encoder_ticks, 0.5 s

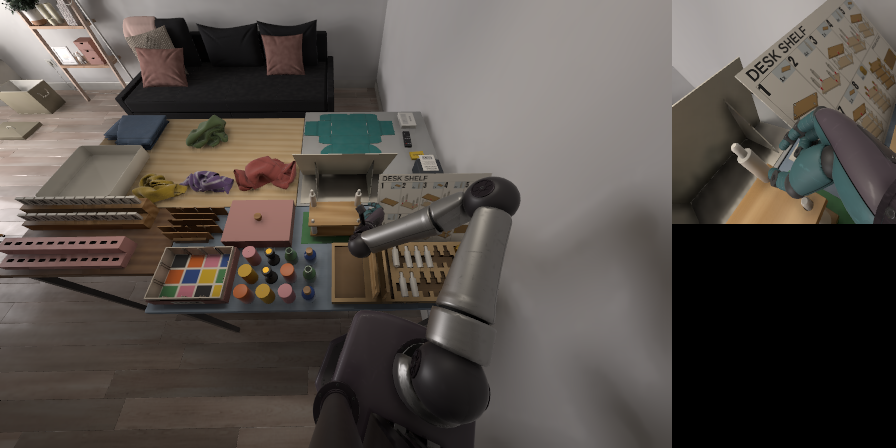R joints 1 76 47 113 24 -85 30, 540 276 164, 64 60 -47, 67 -74 -2, 15, tips 15 26 124, 15 68 125, 7 43 74, -10 40 66, -21 39 60. Torso joints 796. Camera 7 181 868, 49 20 -84, 38 -92 0
2064,2911,2585,3339,2318,1086,2384,15,15,26,124,15,68,125,7,43,74,-10,40,66,-21,39,60,796

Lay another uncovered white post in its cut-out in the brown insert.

2029,2946,2568,3283,2272,1073,2409,15,16,26,124,15,68,125,7,44,74,-10,40,66,-21,39,60,796
